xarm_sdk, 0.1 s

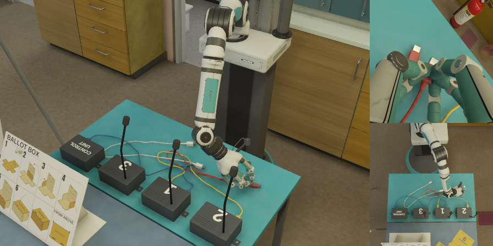R 577 363 830, -18 70 -69, 97 2 -22, 8, tips 0 -11 140, 7 -3 138, 6 8 140, -4 15 142, -12 -11 142. Base. Camera 1689 801 2053, -65 -42 -63, -54 84 -1
arm.set_servo_cartesian([577.5, 363.5, 830.2, -162.2, -43.2, 78.9])
arm.set_gripper_position(45)
arm.move_thumb(0.0, -11.5, 140.3)
arm.move_index(7.0, -2.6, 138.3)
arm.move_middle(5.6, 8.3, 139.8)
arm.move_ring(-4.3, 14.5, 142.1)
arm.move_little(-12.1, -11.5, 141.9)
base.move(0.0, 0.0, 0.0)

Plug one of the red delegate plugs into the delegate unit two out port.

arm.set_servo_cartesian([579.7, 362.4, 834.8, -162.1, -43.1, 76.9])
arm.set_gripper_position(0)
arm.move_thumb(0.0, -4.4, 135.9)
arm.move_index(-2.4, 1.0, 131.9)
arm.move_middle(-2.6, -3.4, 130.5)
arm.move_ring(2.3, -3.3, 129.8)
arm.move_little(4.1, 2.0, 129.9)
base.move(0.1, 0.0, 0.0)
